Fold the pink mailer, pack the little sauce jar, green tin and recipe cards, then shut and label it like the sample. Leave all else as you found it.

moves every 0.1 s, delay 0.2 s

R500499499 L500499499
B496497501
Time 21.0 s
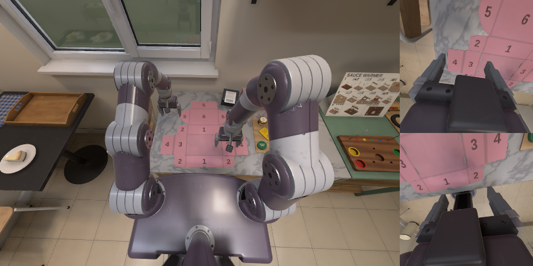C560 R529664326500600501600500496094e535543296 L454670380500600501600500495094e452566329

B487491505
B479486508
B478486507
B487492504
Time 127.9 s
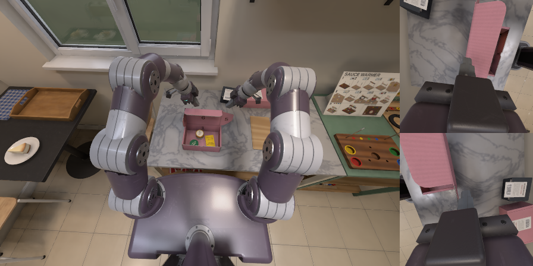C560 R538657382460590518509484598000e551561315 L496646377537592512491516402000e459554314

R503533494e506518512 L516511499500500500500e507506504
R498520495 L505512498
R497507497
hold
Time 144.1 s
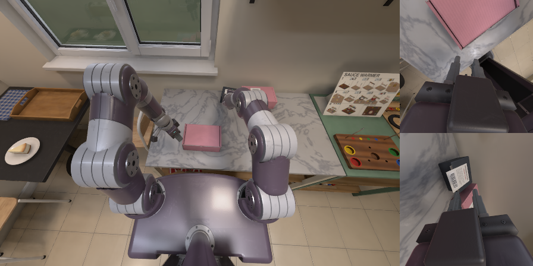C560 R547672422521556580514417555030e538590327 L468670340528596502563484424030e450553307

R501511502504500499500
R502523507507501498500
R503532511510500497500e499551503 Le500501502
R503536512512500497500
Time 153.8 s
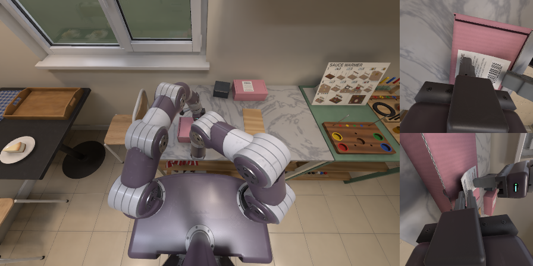C560 R495687360503554584502416554009e503589301 L499692382521598506495507400000e472588333

R511488486 L500496496
R522490493500501500507 L500491492
R533489497499501500500 L500491483
R540486498498500500508 L500496473
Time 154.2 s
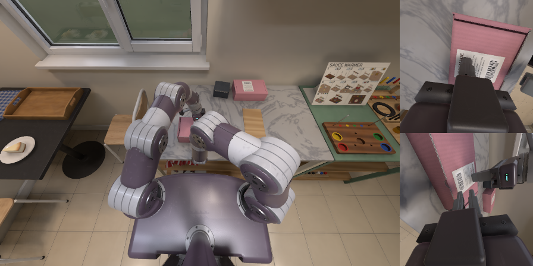C560 R498682354503554584502416554022e503583297 L499691381521598506495507400000e472587332

R543485500496500500500 L500502478
R542484503495500500507 L500507489
R541485506494501500500e540477502 L500508497
R538486506494501500503 L499506499
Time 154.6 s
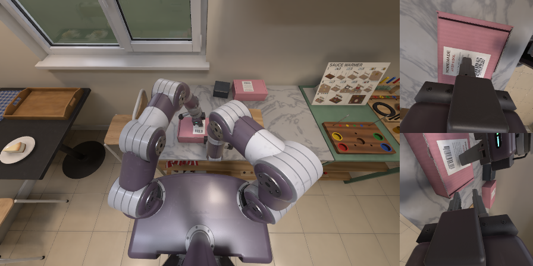C560 R515676354502558581502419558037e515575300 L499691373521597506495507400000e472581329

R531488503495500500500 L499503499
R522491502497500500500 L499501498
R512495502 L499496496
R504498500499501499500 L499491492
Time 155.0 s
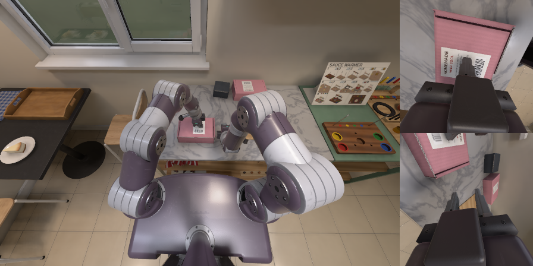C560 R530671356502565576502424565040e531566300 L499693373521597506495507400000e472582329

L499490482
L499496473
L499503479
L499508489
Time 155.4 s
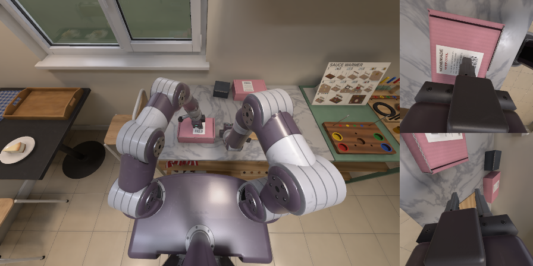C560 R532670356503566575502425566040e533564299 L498690367521597506495507400000e472578327

L500508496
R499499500 L500506499
hold
L499500499
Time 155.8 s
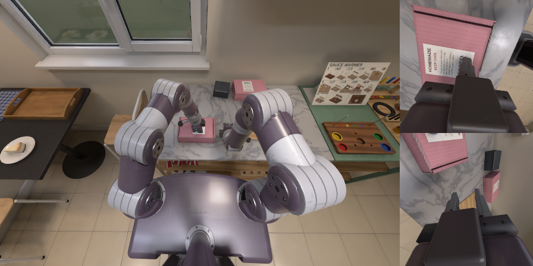C560 R532670356503566575502425566040e533564299 L498693363521598506495507400000e473578325

L499491499
L497479500500500500510
L488469501
L477467501500500500522
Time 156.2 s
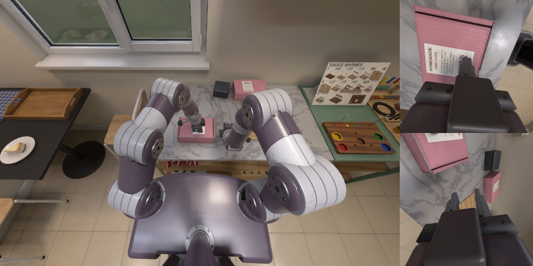C560 R532670356503566575502425566040e533564299 L498691363521598506495507400000e472577325

L470468503
L466470504499500501512
L465472503
L468474503500500500506
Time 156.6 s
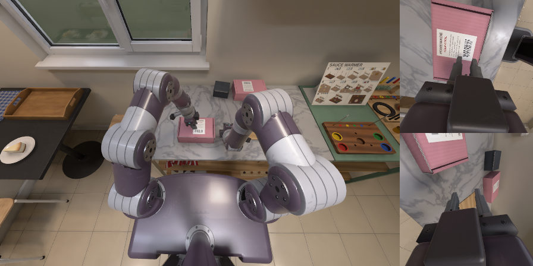C560 R532670356503566575502425566040e533564299 L488677365522597506495507400033e465567322

L474479502500500500500
L480484501
L489491501
L497497500
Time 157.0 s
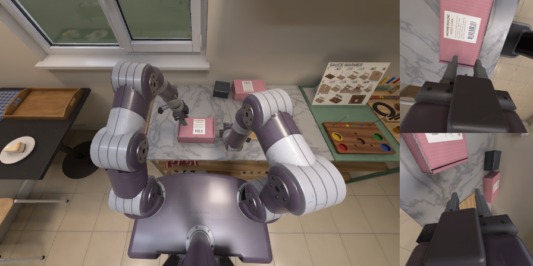C560 R532670356503566575502425566040e533564299 L475667366521597506495507400040e457559318

hold
hold
hold
hold
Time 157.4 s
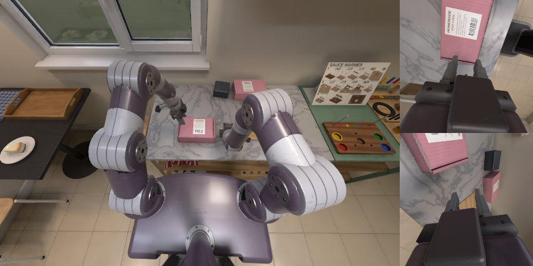C560 R532670356503566575502425566040e533564299 L473666367521598506495507400040e455558317

hold
hold
hold
hold
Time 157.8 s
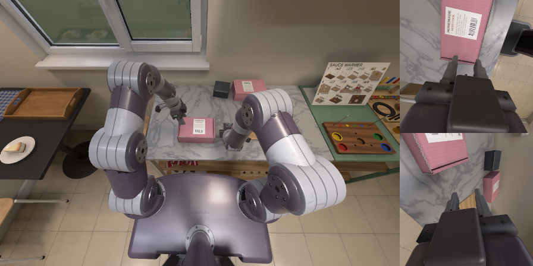C560 R532670356503566575502425566040e533564299 L474666367521598506495507400040e455558317

hold
hold
hold
hold
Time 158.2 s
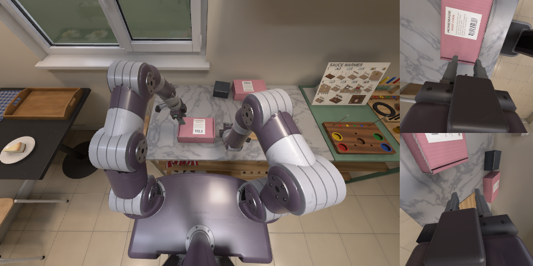C560 R532670356503566575502425566040e533564299 L473666367521598506495507400040e455558317

done
